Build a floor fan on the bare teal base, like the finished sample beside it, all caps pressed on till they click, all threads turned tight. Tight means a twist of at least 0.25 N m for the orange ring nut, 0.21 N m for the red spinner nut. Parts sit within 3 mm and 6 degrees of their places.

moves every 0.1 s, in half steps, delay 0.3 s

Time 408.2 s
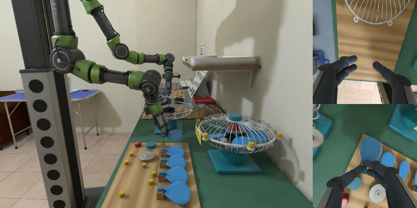C515 R507578443535594493539479410003t500489644i512507646m488511647e411504446 L522567578500600500492499400036t500527646i512474646m488474647e444494568

R526398587526552503500t500508496i500494497m500490496
R532422607529558503500
R535448621530562502500t500508497
R534480629530562502500m500489496
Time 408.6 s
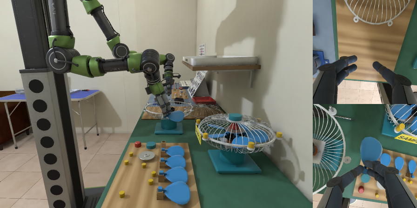C515 R510558454532595495515490402002t500490644i512507646m488511647e409503446 L522567578500600500492500400036t500527646i512474646m488474647e444494568

R534506629529560503500
R528530612524550503500
R522544588520540503500
R514548558512526501500
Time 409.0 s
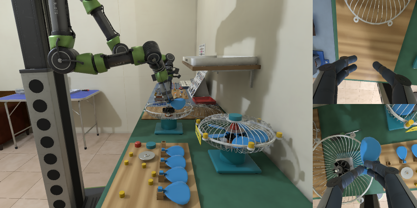C515 R517552476529596500478507403002t500490644i512507646m488511647e411504444 L523567578500600500492500400036t500527646i512474646m488474647e444494568

R506546533507516501500
R501530515
Rt500504499i500498500m500491497
hold
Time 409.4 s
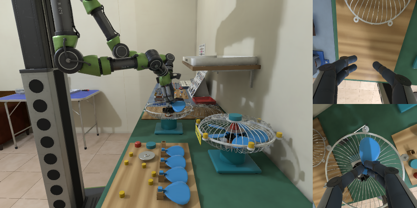C515 R520560488527596503460514410001t500490644i512506645m488511647e415504445 L523567578500600500492500400036t500527646i512474646m488474647e444494568

hold
Rt500505498
hold
R502498499496498505500
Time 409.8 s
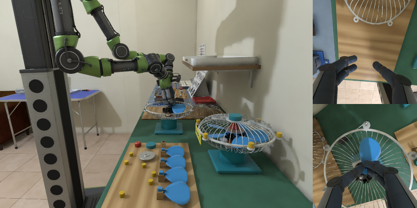C515 R520562489528596503459515410002t500489644i512506646m488511647e415504445 L522567578500600500492499400036t500527646i512474646m488474647e444494568

R504498503491496509500
R504500503491496509500
R501508502
R499510498
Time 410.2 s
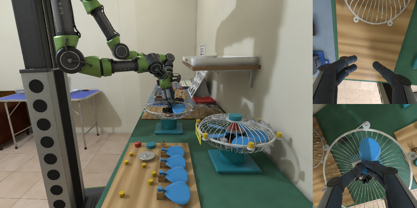C515 R520562489526597501459512409002t500489644i512506646m488511647e417504446 L522567578500600500492500400036t500527646i512474646m488474647e444494568

R497512499
R496510497
R496508497
R498504496500502500500
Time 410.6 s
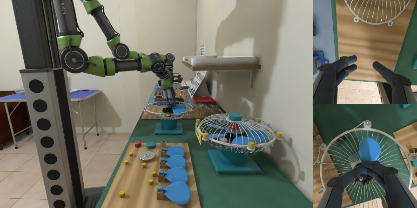C515 R521564489523597499460509409002t500489644i512506646m488511647e419504446 L523567578500600500492499400036t500527646i512474646m488474647e444494568

R495502496500504500500
R495500494497510499500
R495500494496512497500
R495500496493510495500
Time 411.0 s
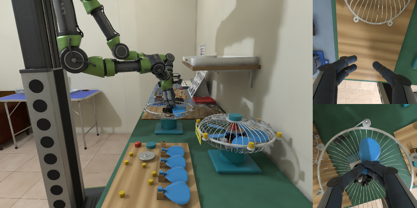C515 R520565489523597499459509409002t500489644i512506646m488511647e418504446 L522567578500600500492499400036t500527646i512474646m488474647e444494568

R498498496493506495500
R498500501489504496500
R499500503486502498500
R499502507480502501500
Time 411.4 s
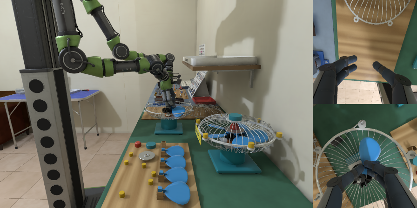C515 R520565488525597494454507412002t500489644i512506646m488511647e417504446 L522567578500600500492499400036t500527646i512474646m488474647e444494568

R499502507478502505500
R499502507477502507500
R499504507476502510500i500500499m500491496
R500504509476500510500
